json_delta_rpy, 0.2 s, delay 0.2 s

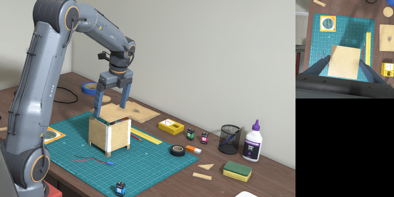R 607 187 167, 2 19 -98, 100 -7 1, 119. Camera -585 -998 937, 71 59 -39, 67 -74 8

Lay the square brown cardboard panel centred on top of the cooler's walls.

{"arm": {"position": {"x": 0.0, "y": -0.4, "z": -6.7}, "grip": 1.00}}
